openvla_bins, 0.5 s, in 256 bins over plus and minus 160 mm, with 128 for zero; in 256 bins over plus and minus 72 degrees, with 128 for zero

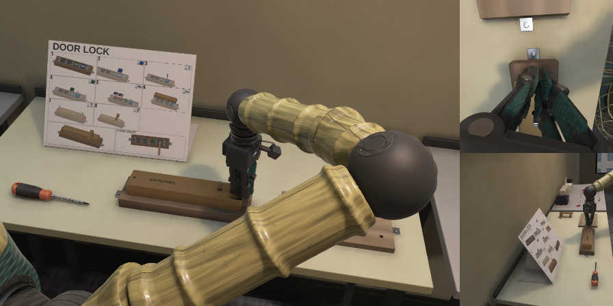R 29 85 1231, -2 79 61, -48 53 -70, 7. Base. Camera 910, 5 -79 -62

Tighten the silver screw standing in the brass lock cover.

126 129 126 127 150 146 51 128 128 128
